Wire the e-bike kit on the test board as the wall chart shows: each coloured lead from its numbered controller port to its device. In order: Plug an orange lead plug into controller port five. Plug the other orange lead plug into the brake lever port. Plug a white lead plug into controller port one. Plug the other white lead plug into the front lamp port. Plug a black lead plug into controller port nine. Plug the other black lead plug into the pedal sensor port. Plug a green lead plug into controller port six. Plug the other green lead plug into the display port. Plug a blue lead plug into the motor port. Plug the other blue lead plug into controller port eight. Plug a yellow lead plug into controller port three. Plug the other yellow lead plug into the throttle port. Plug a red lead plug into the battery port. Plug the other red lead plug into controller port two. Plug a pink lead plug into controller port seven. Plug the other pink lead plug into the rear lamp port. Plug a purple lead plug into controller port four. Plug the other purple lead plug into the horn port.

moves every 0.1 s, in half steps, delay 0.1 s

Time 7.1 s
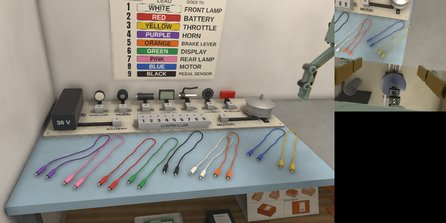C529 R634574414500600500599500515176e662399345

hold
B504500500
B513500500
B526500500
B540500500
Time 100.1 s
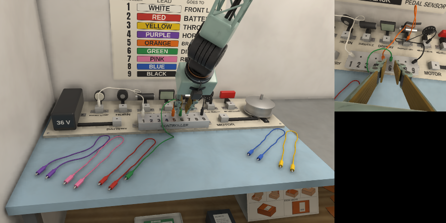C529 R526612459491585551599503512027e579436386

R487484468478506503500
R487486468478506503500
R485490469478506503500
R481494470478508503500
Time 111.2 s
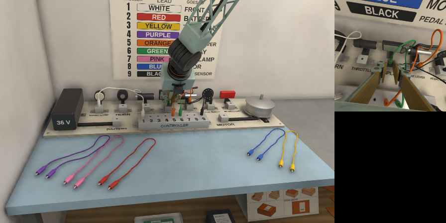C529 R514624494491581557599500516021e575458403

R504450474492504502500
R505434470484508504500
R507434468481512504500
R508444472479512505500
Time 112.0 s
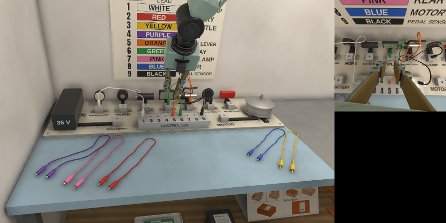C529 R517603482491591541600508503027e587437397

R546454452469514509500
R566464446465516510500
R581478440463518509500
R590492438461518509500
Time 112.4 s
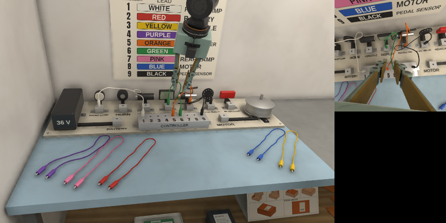C529 R527594472488596525598514490027e599426396

R595508439459518509500
R595516439460518511500
R595522441460518511500
R595528441461518509500
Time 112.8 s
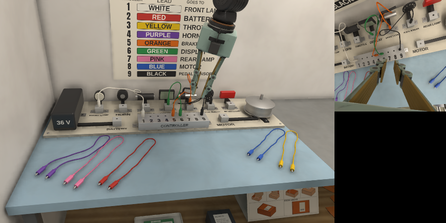C529 R546595459482598504595518474027e612420402

R593530442461516509500
R593532440461516509500
R595532439460518511500
R593534442460518511500
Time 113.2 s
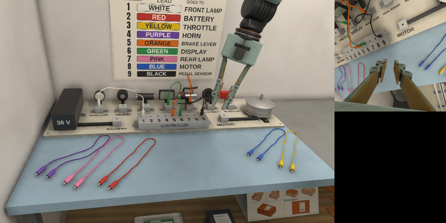C529 R563600449476596486590517460027e620420408

R593534442461518511500
R591536442461516509500
R584542446461516509500
R576550454461518511500
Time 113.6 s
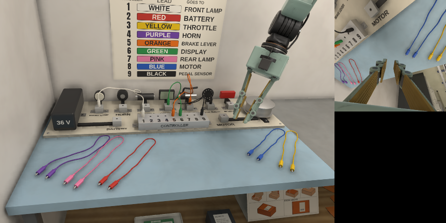C529 R581607436465588467583512445027e633425422

R556558469463518510500
R535562482465516510500
R515554494475510506500
R506538499486506503500
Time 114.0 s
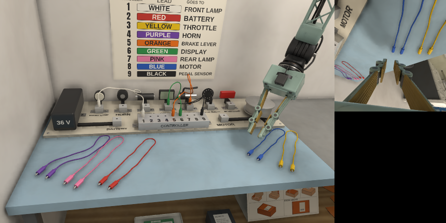C529 R593618429454575452574503433027e643441440

R502516500494502501500
R500506500
R500502500
hold
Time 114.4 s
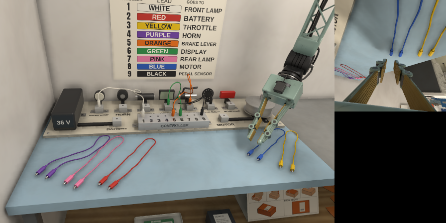C529 R594623429451570448573500431027e644449446

R500502500
R500510500
R500520500
R500534500
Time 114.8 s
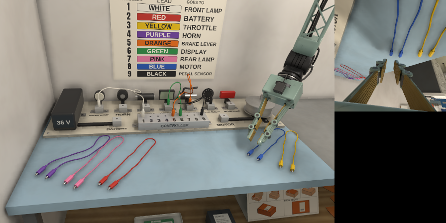C529 R594624429451571448573500431027e644450446

R500542502
R500540502
R500532500
R500520500
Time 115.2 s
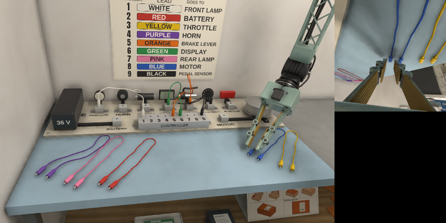C529 R594632429451570448573500431027e642458450

R500512500
R500506500
hold
hold
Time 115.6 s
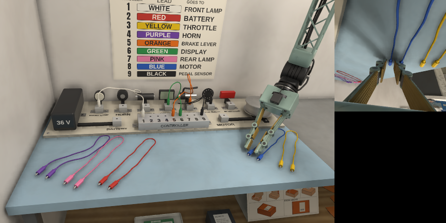C529 R594634429451570448573500431027e642459451

R500502500502500500490
R500502500502500500490
R500504500500500498490
R500504500500500498476
R500502498500500500500
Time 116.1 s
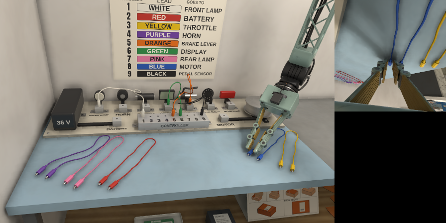C529 R594634429451571449573500431016e642459451

hold
hold
hold
R500502500
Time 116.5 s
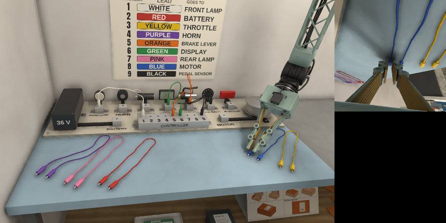C529 R594634429451571449573500431011e642459451

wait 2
R500492500502498500500
R500480498506496499500
R499466496515492494500
R497460497524488488500
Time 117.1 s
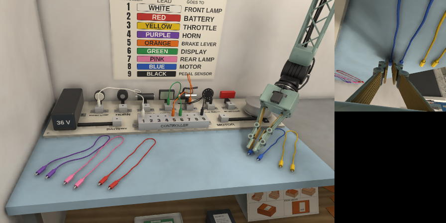C529 R594632429452572450574501433011e641453447

R495454497531484485500
R493452497533480484500
R494450499534480486500
R493450504534480486500
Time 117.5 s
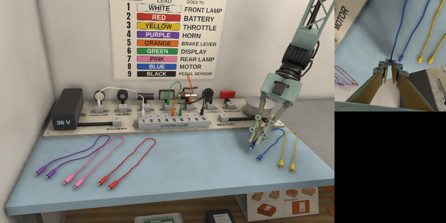C529 R593624429462584460580508440011e636439435

R492452510534482488500
R489454515534482488500
R487458522537482490500
R484460528537482490500
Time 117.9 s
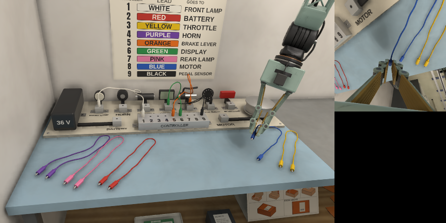C529 R592613431474594480588515456011e630419414

R483464533537484490500
R480468539537484490500
R477472544539486491500
R478476548539486491500
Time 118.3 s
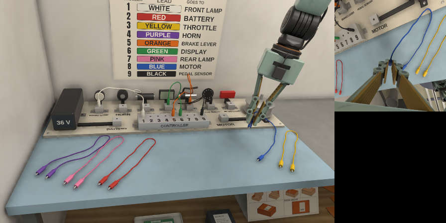C529 R588606438481598501594518471011e626412402

R477480551539486493500
R476482555539486491500
R477486559541486491500
R477488563541486491500
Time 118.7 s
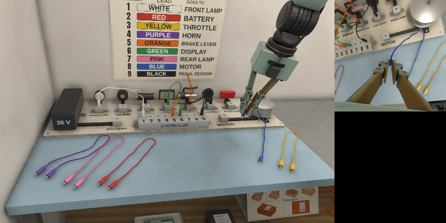C529 R583602449485596524597519485011e621410396

R477492569541486491500
R477502571541488491500
R480514572543488490500
R481524570543488490500
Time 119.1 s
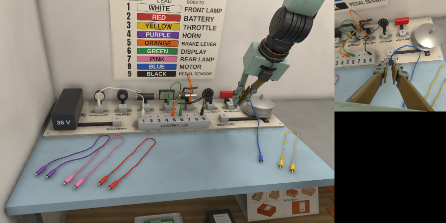C529 R580601461487589544599515498011e615414396

R485540561540486489500
R486552546538484487500
R490560527530486489500
R496560511521492491500
